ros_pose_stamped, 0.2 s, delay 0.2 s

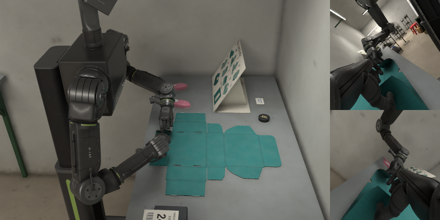R 258 28 42, 0 36 -93, 0 93 36, 31, tips 13 9 91, 13 68 91, 5 37 62, -8 34 55, -18 33 50. L 258 146 41, 0 -36 -93, 0 93 -36, 31, tips 13 -9 91, 13 -68 91, 5 -37 62, -8 -34 55, -17 -33 50. Base. Camera 435 -1170 990, -10 84 -53, 99 10 -5
right_pose: {position: {x: 0.2577, y: 0.0283, z: 0.0420}, orientation: {x: 0.001, y: -0.983, z: -0.183, w: 0.001}}
right_gripper: {position: 0.0309}
right_thumb: {thumb_x: 0.0132, thumb_y: 0.0090, thumb_z: 0.0909}
right_index: {index_x: 0.0130, index_y: 0.0681, index_z: 0.0913}
right_middle: {middle_x: 0.0050, middle_y: 0.0368, middle_z: 0.0623}
right_ring: {ring_x: -0.0083, ring_y: 0.0336, ring_z: 0.0552}
right_little: {little_x: -0.0179, little_y: 0.0326, little_z: 0.0500}
left_pose: {position: {x: 0.2582, y: 0.1461, z: 0.0411}, orientation: {x: 0.001, y: 0.984, z: -0.181, w: 0.000}}
left_gripper: {position: 0.0308}
left_thumb: {thumb_x: 0.0131, thumb_y: -0.0089, thumb_z: 0.0909}
left_index: {index_x: 0.0130, index_y: -0.0680, index_z: 0.0910}
left_middle: {middle_x: 0.0050, middle_y: -0.0366, middle_z: 0.0620}
left_ring: {ring_x: -0.0083, ring_y: -0.0337, ring_z: 0.0554}
left_little: {little_x: -0.0173, little_y: -0.0326, little_z: 0.0501}
base: {forward: 0.0000, left: 0.0000, turn_left: 0.000}

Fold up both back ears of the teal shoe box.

right_pose: {position: {x: 0.2960, y: -0.0116, z: 0.0921}, orientation: {x: -0.009, y: -0.994, z: -0.113, w: -0.001}}
right_gripper: {position: 0.0301}
right_thumb: {thumb_x: 0.0127, thumb_y: 0.0103, thumb_z: 0.0909}
right_index: {index_x: 0.0129, index_y: 0.0674, index_z: 0.0912}
right_middle: {middle_x: 0.0048, middle_y: 0.0368, middle_z: 0.0619}
right_ring: {ring_x: -0.0083, ring_y: 0.0336, ring_z: 0.0554}
right_little: {little_x: -0.0177, little_y: 0.0328, little_z: 0.0505}
left_pose: {position: {x: 0.2934, y: 0.1916, z: 0.0930}, orientation: {x: -0.028, y: 0.994, z: -0.095, w: -0.036}}
left_gripper: {position: 0.0298}
left_thumb: {thumb_x: 0.0131, thumb_y: -0.0099, thumb_z: 0.0909}
left_index: {index_x: 0.0130, index_y: -0.0677, index_z: 0.0911}
left_middle: {middle_x: 0.0050, middle_y: -0.0358, middle_z: 0.0624}
left_ring: {ring_x: -0.0080, ring_y: -0.0338, ring_z: 0.0559}
left_little: {little_x: -0.0170, little_y: -0.0326, little_z: 0.0502}
base: {forward: 0.0001, left: 0.0000, turn_left: 0.000}
